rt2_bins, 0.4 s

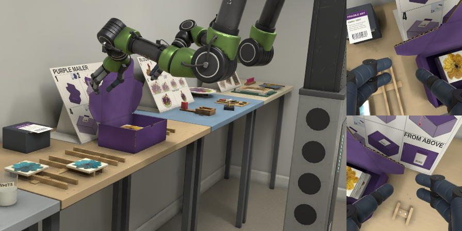R 598 -272 236, 57 18 -80, 41 -91 9, 30, tips 0 -23 144, 12 24 146, -12 24 146. L 593 101 228, 54 -15 -83, -36 -93 -7, 32, tips 0 24 145, 12 -25 146, -12 -25 146. Base. Camera -290 1416 491, 41 -88 -21, -90 -44 6

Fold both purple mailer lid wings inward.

0 132 131 130 127 125 135 189 128 129 128 128 127 128 128 126 128 136 135 134 130 119 111 189 128 134 131 128 125 129 128 125 129 128 128 128
